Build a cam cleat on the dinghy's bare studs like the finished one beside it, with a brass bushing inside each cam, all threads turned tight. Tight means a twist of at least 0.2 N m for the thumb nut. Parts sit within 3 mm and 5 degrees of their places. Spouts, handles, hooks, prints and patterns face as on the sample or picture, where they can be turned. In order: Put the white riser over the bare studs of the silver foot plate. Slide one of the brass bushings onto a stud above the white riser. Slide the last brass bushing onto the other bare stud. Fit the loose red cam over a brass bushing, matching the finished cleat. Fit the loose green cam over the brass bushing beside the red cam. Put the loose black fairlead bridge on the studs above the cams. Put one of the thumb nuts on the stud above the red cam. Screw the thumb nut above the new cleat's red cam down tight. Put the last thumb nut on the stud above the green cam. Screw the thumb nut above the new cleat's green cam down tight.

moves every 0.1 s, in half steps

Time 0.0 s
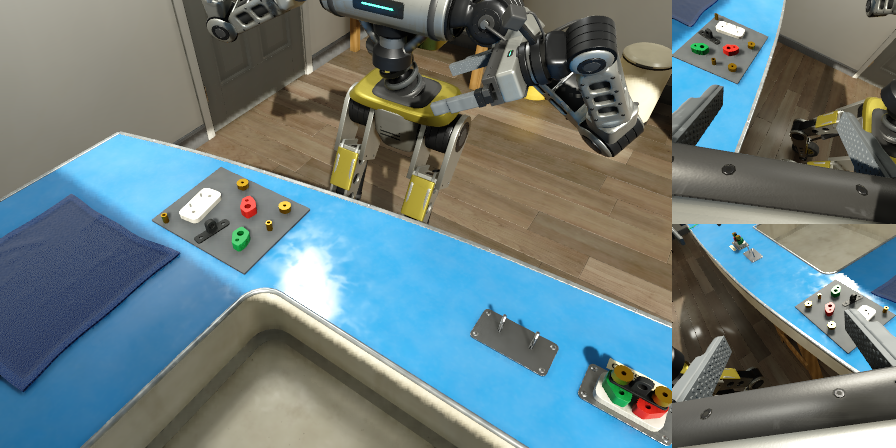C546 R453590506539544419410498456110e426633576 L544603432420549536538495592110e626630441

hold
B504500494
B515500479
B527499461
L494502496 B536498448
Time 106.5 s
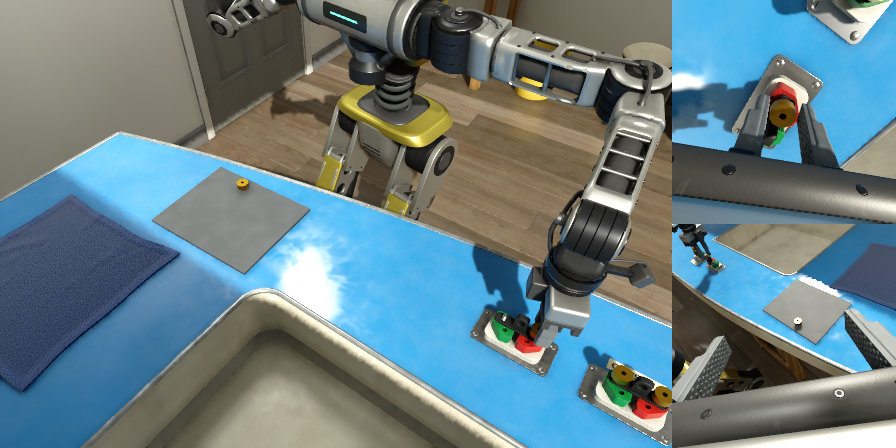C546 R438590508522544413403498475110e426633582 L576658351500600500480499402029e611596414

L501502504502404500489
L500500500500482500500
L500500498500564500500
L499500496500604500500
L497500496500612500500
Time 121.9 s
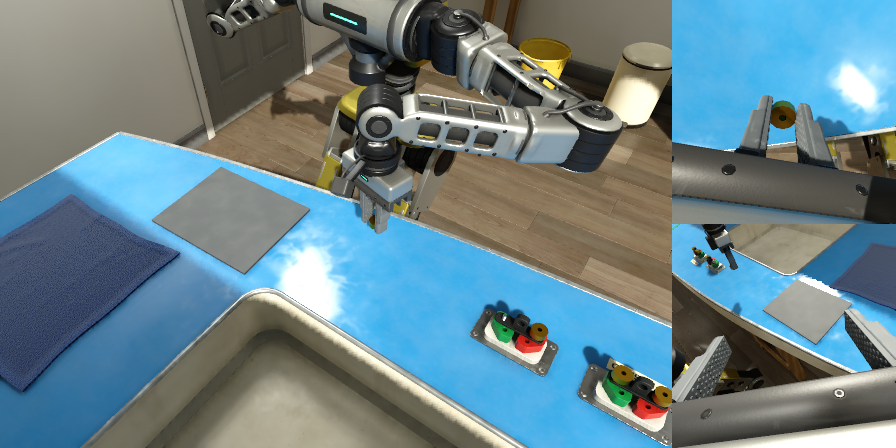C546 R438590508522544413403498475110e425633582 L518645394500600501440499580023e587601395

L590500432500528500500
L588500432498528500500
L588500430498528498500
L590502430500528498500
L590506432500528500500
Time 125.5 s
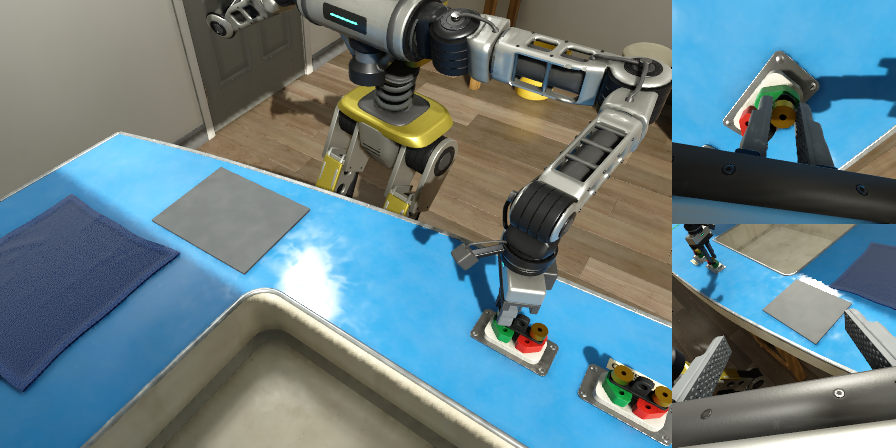C546 R438590508522544413403498475110e425633582 L563657359500600500518500598023e611595413

L503500504500608500500
L503500504500608500500
L502500502500608500500
L502500502500608500500
L502500502500594500510
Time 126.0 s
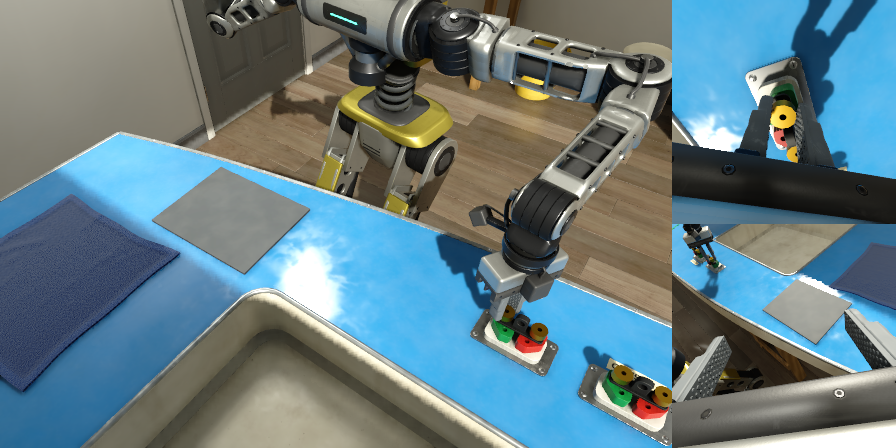C546 R438590508522544413403498475110e425633582 L564657360500600500593500537023e611594414

L500500500500518500505e502504500
L498500498500436500500
L496500497500396500500
L498500498500388500500
L498500498500388500500
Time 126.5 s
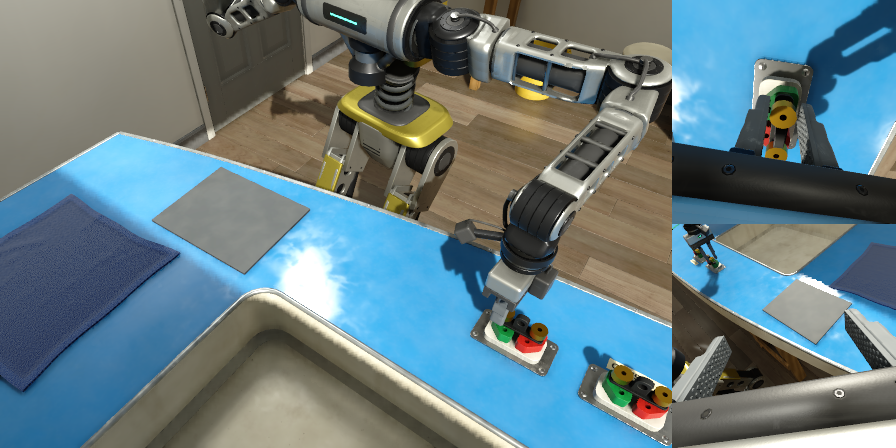C546 R438590508522544413403498475110e425633582 L564657359500600500558500581028e611594413

L499500496500388500500
L499500496500388500500
L499500496500404500490
L498500500500482500500e502508498
L500500502500564500500
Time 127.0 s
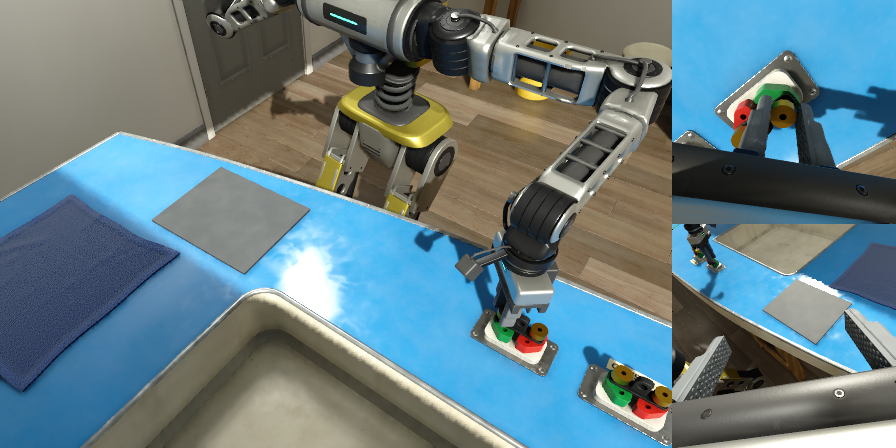C546 R438590508522544413403498475110e425633582 L563657359500600500504500600024e610595413

L501500504500604500500
L501500504500612500500
L503500504500612500500
L503500504500612500500
L502500502500612500500
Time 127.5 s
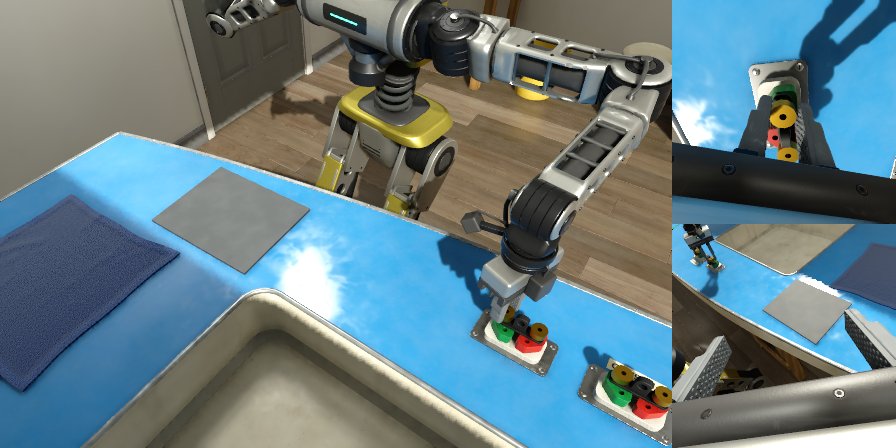C546 R438590508522544413403498475110e425633582 L564658359501600500583500556024e611594414

L502500502500596500510
L500500500500518500504
L498500500500436500500
L498500498500396500500
L496500497500390500500
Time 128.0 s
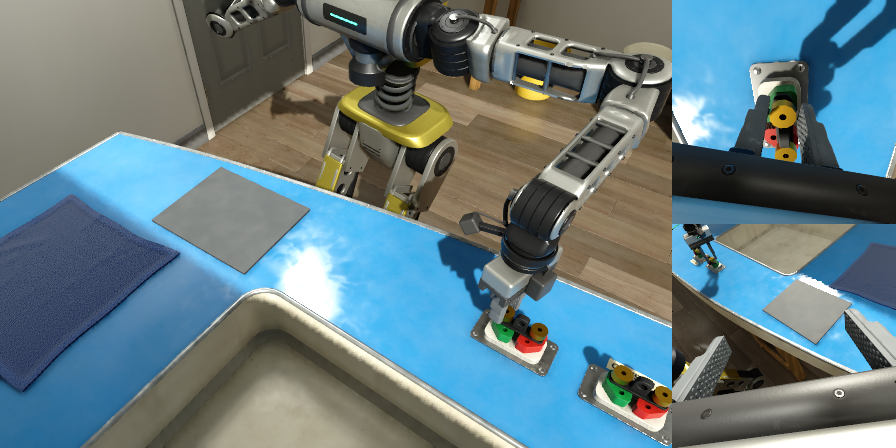C546 R438590508522544413403498475110e425633582 L564657359500600500574500568028e611594414

L497500496502388500500e497508494
L497500496500388500500
L499500496500388500500
L500500498500404500489
L500500500500482500500
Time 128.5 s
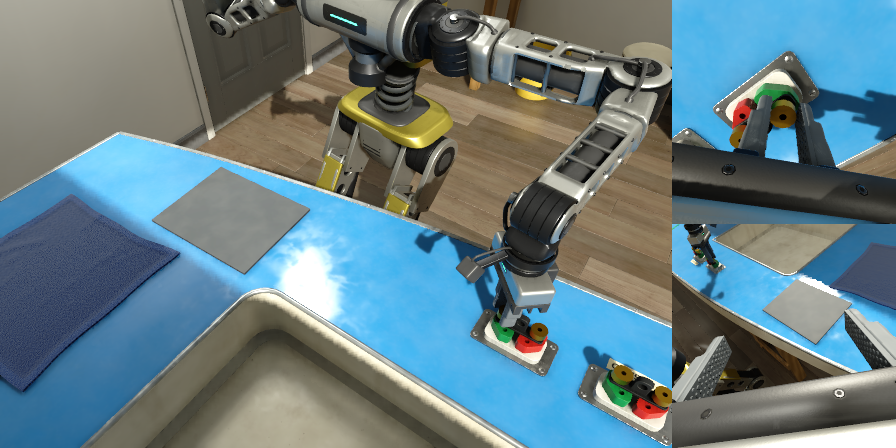C546 R438590508522544413403498475110e425633582 L563657358500600500492500600024e610595413

L500500502500564500500
L501500504500604500500
L501500504500612500500
L503500504500612500504
Re502500500 L503500504500612500500e505504505
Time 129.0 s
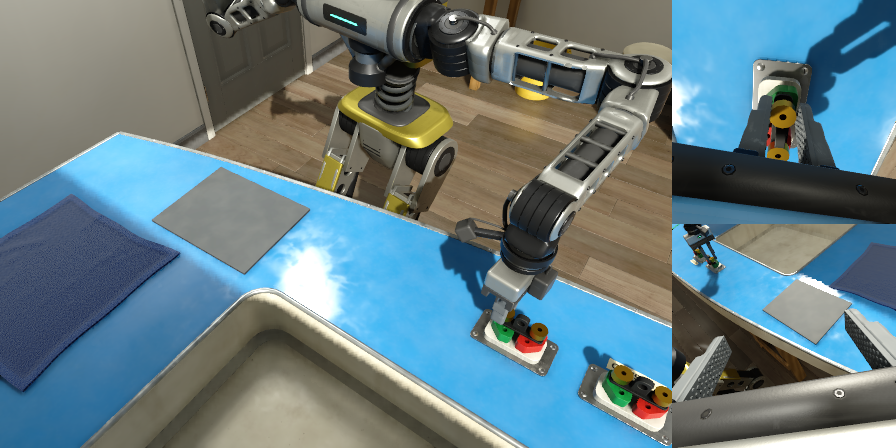C546 R438590508522544413403498475110e425633582 L564658359501600500570499572024e611594413

L502500502500612500500
L502500502500596502510
L500500500500518500504
L498500498500436500500
L496500499500396500500
